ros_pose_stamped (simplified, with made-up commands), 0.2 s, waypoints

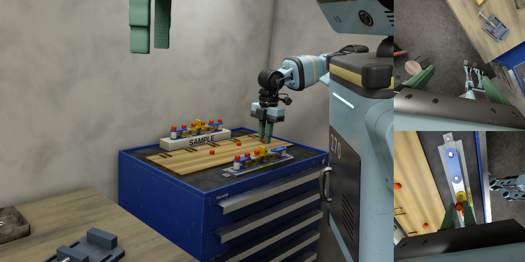R 217 -472 1053, 0 0 -100, -75 67 -1, 17. L 439 362 1398, 0 0 -100, 0 -100 0, 110. Base. Camera 331 850 1418, 9 -96 -26, -99 -11 6
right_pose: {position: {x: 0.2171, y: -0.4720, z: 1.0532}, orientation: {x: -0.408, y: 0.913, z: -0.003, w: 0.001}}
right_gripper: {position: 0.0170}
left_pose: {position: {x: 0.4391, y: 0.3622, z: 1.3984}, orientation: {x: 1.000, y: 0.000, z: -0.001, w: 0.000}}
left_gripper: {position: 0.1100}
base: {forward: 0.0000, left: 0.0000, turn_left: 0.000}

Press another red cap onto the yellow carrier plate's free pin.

right_pose: {position: {x: 0.2082, y: -0.4711, z: 1.0382}, orientation: {x: -0.408, y: 0.913, z: -0.001, w: 0.001}}
right_gripper: {position: 0.0000}
left_pose: {position: {x: 0.4397, y: 0.3618, z: 1.3987}, orientation: {x: 1.000, y: 0.000, z: -0.001, w: 0.000}}
base: {forward: 0.0001, left: -0.0001, turn_left: 0.000}
